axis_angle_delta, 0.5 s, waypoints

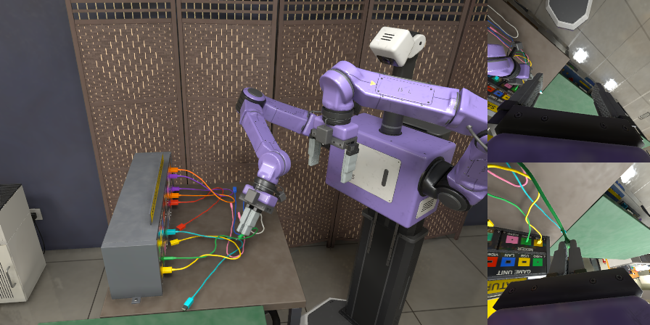R 545 -95 172, 60 13 -79, -19 98 1, 8. L 417 76 409, 0 0 -100, 0 100 0, 94. Camera 1051 575 821, -53 -71 -46, -81 59 1

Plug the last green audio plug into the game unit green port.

right position: 8.1 -5.9 0.0; rotation: -0.01 -0.01 -1.00 31.1; gripper: 0.0
left position: 0.1 -0.1 0.0; rotation: 0.07 0.00 1.00 0.1
